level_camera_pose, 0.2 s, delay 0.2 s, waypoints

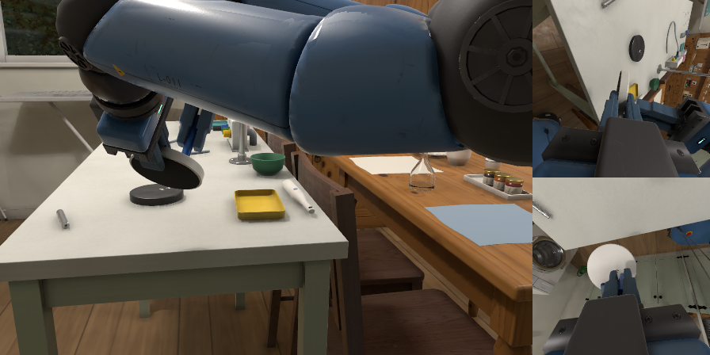R -102 114 623, -25 87 -42, 97 26 -4, 11. L -141 123 574, -3 65 76, 22 -74 64, 15. Camera 266, 0 26 97, 100 0 0
R474528406475587458597526496011 L465531394497565576522426564015

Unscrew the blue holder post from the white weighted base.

R474528405454569444510567574000 L465530393498564577522425563000
